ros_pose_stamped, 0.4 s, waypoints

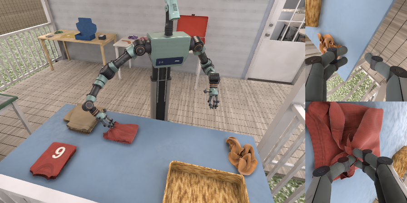R 378 -519 855, 29 63 -72, 31 65 69, 0, tips 0 -10 144, 12 1 145, -12 1 146. L 441 274 962, 58 -18 -80, -81 0 -59, 32, tips 0 25 145, 12 -24 147, -12 -24 147. Base. Camera 1327 -425 1761, -78 19 -59, 22 97 1
right_pose: {position: {x: 0.3776, y: -0.5191, z: 0.8551}, orientation: {x: 0.201, y: 0.906, z: 0.365, w: 0.080}}
right_gripper: {position: 0.0000}
right_thumb: {thumb_x: 0.0000, thumb_y: -0.0095, thumb_z: 0.1442}
right_index: {index_x: 0.0115, index_y: 0.0015, index_z: 0.1453}
right_middle: {middle_x: -0.0115, middle_y: 0.0012, middle_z: 0.1461}
left_pose: {position: {x: 0.4407, y: 0.2744, z: 0.9621}, orientation: {x: -0.650, y: 0.690, z: -0.278, w: 0.156}}
left_gripper: {position: 0.0321}
left_thumb: {thumb_x: 0.0000, thumb_y: 0.0249, thumb_z: 0.1454}
left_index: {index_x: 0.0115, index_y: -0.0243, index_z: 0.1468}
left_middle: {middle_x: -0.0115, middle_y: -0.0242, middle_z: 0.1466}
base: {forward: 0.0000, left: 0.0000, turn_left: 0.000}

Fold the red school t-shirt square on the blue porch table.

right_pose: {position: {x: 0.3745, y: -0.5260, z: 0.8493}, orientation: {x: 0.201, y: 0.906, z: 0.365, w: 0.080}}
right_thumb: {thumb_x: 0.0000, thumb_y: 0.0208, thumb_z: 0.1243}
right_index: {index_x: 0.0115, index_y: -0.0215, index_z: 0.1308}
right_middle: {middle_x: -0.0115, middle_y: -0.0235, middle_z: 0.1301}
left_pose: {position: {x: 0.4406, y: 0.2745, z: 0.9621}, orientation: {x: -0.649, y: 0.690, z: -0.279, w: 0.156}}
left_gripper: {position: 0.0318}
left_thumb: {thumb_x: 0.0000, thumb_y: 0.0254, thumb_z: 0.1459}
left_index: {index_x: 0.0115, index_y: -0.0244, index_z: 0.1469}
left_middle: {middle_x: -0.0115, middle_y: -0.0245, middle_z: 0.1465}
base: {forward: 0.0001, left: 0.0000, turn_left: 0.000}
